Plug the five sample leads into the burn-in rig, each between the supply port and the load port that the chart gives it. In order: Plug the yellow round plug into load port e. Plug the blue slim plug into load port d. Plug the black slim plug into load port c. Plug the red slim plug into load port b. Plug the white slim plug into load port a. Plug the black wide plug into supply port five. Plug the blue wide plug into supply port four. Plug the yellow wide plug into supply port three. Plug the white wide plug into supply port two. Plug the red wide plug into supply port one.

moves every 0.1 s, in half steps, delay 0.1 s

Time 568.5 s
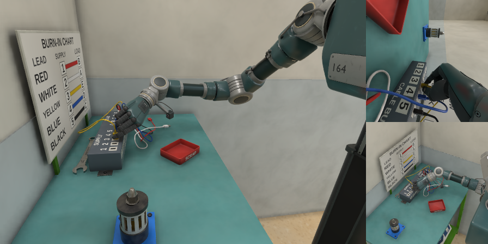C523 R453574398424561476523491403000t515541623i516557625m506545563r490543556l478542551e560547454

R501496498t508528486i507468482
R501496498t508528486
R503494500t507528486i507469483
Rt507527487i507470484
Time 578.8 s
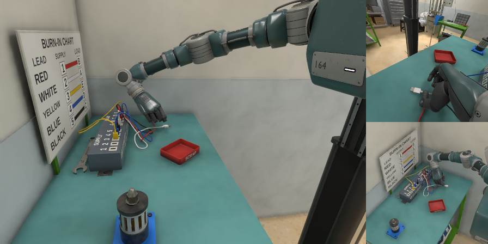C523 R484585454540588527556500417015t517526606i517568608m506544574r490541566l479539559e521511458

hold
hold
hold
Ri500499500
R506502499499498502500t500501500
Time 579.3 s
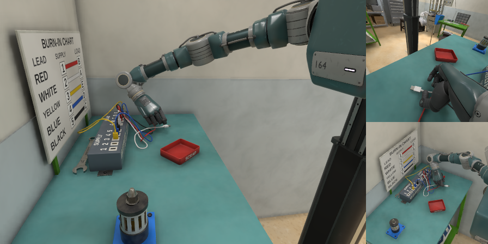C523 R484586454540588527556500417015t517526606i517568608m506544574r490541566l479539559e521512458

R509504502
R510506506502496501500
R510504506
R510504503500496500500
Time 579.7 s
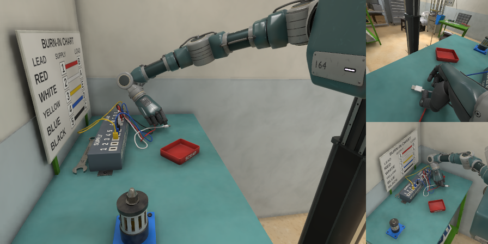C523 R485587455539588527558500418014t517526606i517567608m506544574r490541566l479539559e522512459

R510506503
R510506506500498500500
R510504506500498500500
R509504505500496500500
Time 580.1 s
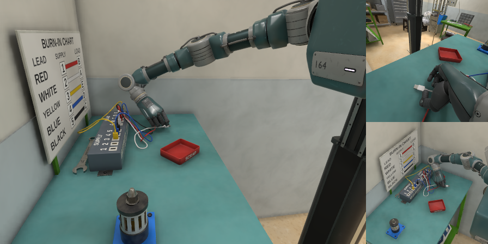C523 R486588456538588528559500420014t517527606i517567608m506544574r490541566l479539559e523512460

R510506503e495498496
R510506503502496501500e494498498
R509504505
R509506505500498500500
